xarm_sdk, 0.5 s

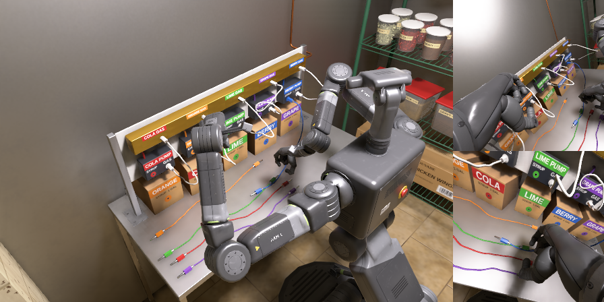R 321 52 143, 3 24 -97, 99 -12 0, 18, tips 17 24 106, 17 70 108, 6 44 74, -10 40 66, -21 39 59. L 334 318 456, 21 -42 -88, -78 47 -41, 18, tips 17 -24 106, 17 -70 108, 6 -43 74, -10 -40 66, -22 -39 59. Base. Camera -344 827 1103, 61 -46 -64, -64 -77 -6
right.set_servo_cartesian([321.1, 51.7, 142.9, -179.9, -13.8, 83.3])
right.set_gripper_position(158)
right.move_thumb(16.7, 23.9, 105.9)
right.move_index(17.0, 69.9, 107.9)
right.move_middle(6.3, 43.6, 74.1)
right.move_ring(-9.9, 40.2, 65.7)
right.move_little(-21.2, 39.4, 59.3)
left.set_servo_cartesian([334.0, 317.7, 455.9, -155.2, -13.7, -127.1])
left.set_gripper_position(158)
left.move_thumb(16.9, -24.1, 106.0)
left.move_index(17.0, -70.5, 107.7)
left.move_middle(5.8, -43.3, 74.3)
left.move_ring(-9.9, -40.1, 66.2)
left.move_little(-21.7, -39.4, 59.4)
base.move(0.0, 0.0, 0.0)

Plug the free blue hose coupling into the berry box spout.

right.set_servo_cartesian([321.6, 50.9, 142.8, -179.8, -13.9, 83.3])
right.set_gripper_position(162)
right.move_index(17.1, 70.6, 107.3)
right.move_middle(6.3, 43.7, 73.8)
right.move_ring(-10.0, 40.1, 65.3)
right.move_little(-21.6, 39.4, 58.6)
left.set_servo_cartesian([334.8, 316.7, 455.4, -155.2, -13.6, -127.0])
left.set_gripper_position(160)
left.move_thumb(16.2, -23.5, 106.0)
left.move_index(16.8, -70.3, 107.8)
left.move_middle(5.7, -43.2, 73.6)
left.move_ring(-10.0, -40.1, 65.9)
left.move_little(-21.5, -39.5, 59.5)
base.move(1.4, 64.5, -0.1)
